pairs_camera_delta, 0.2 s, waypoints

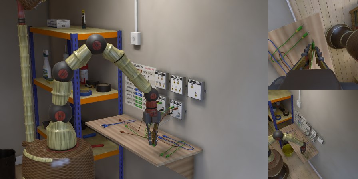R 104 300 2063, 3 98 21, -95 9 -31, 10. Base. Camera 854, 0 -97 -24

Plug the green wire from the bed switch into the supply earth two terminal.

position x=+0 y=-147 z=+36 rotation rx=-1.0 ry=-37.9 rz=-9.1 grip=-10 | base forward=+1 left=-1 turn_left=+0.0
